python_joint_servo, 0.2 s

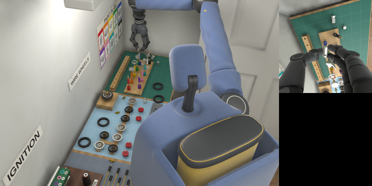R joints 120 24 -134 72 -70 35 -77, 946 -294 136, -2 -2 -100, -86 -50 2, 10, tips 0 -17 176, 15 16 177, -15 15 178. Torso joints 559. Base. Camera -551 519 1249, 66 -36 -66, -47 -88 1
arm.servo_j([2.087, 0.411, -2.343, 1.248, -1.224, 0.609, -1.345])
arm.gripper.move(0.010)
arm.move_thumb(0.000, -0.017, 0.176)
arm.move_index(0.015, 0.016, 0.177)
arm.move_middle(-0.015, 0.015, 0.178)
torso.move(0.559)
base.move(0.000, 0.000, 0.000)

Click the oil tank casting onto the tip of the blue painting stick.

arm.servo_j([2.094, 0.408, -2.342, 1.246, -1.231, 0.614, -1.349])
arm.gripper.move(0.000)
arm.move_thumb(0.000, 0.005, 0.165)
arm.move_index(0.015, -0.002, 0.170)
arm.move_middle(-0.015, -0.003, 0.170)
